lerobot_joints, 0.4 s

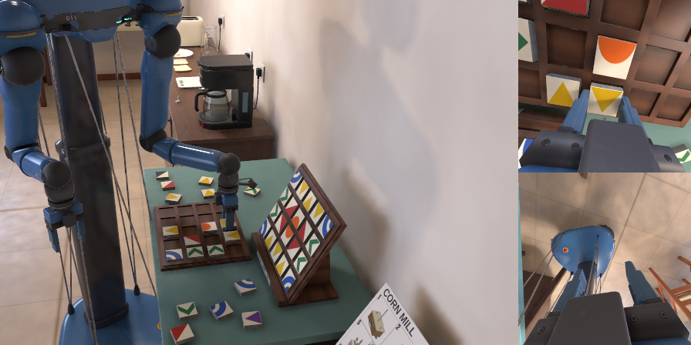R joints 3 -35 141 0 -106 -3, 220 -222 132, 0 0 -100, 0 -100 0, 66. L joints 17 -16 112 0 -97 -134, 322 289 39, -1 0 -100, -89 46 1, 49. Torso joints 779. Base. Camera 1470 -650 1059, -64 60 -49, 67 74 4
{"right_j1.pos": 2.7, "right_j2.pos": -34.7, "right_j3.pos": 140.5, "right_j4.pos": 0.0, "right_j5.pos": -105.7, "right_j6.pos": -2.9, "right_grip.pos": 70, "left_j1.pos": 16.8, "left_j2.pos": -16.2, "left_j3.pos": 112.3, "left_j4.pos": -0.1, "left_j5.pos": -96.5, "left_j6.pos": -134.4, "left_grip.pos": 52, "t1.pos": 779.4, "forward.pos": 0.0, "left.pos": 0.0, "turn_left.pos": 0.0}

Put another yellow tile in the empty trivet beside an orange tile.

{"right_j1.pos": 2.6, "right_j2.pos": -34.6, "right_j3.pos": 140.5, "right_j4.pos": 0.0, "right_j5.pos": -105.8, "right_j6.pos": -2.8, "right_grip.pos": 70, "left_j1.pos": 16.8, "left_j2.pos": -16.2, "left_j3.pos": 111.1, "left_j4.pos": -0.1, "left_j5.pos": -95.1, "left_j6.pos": -134.4, "left_grip.pos": 63, "t1.pos": 779.4, "forward.pos": 0.0, "left.pos": 0.1, "turn_left.pos": 0.0}
